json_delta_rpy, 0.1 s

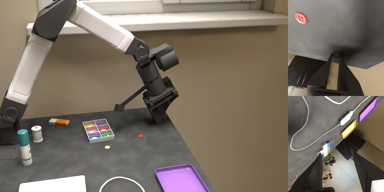R 309 -341 135, 68 35 -64, 9 83 55, 75. L 503 346 14, 42 6 -90, -15 99 -1, 20. Camera 326 -575 516, 13 90 -41, 99 -14 1

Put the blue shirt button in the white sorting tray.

{"left": {"position": {"x": -0.1, "y": 1.2, "z": 0.0}, "rotation": {"roll": 0.3, "pitch": 0.1, "yaw": 0.0}, "grip": 0.18}}
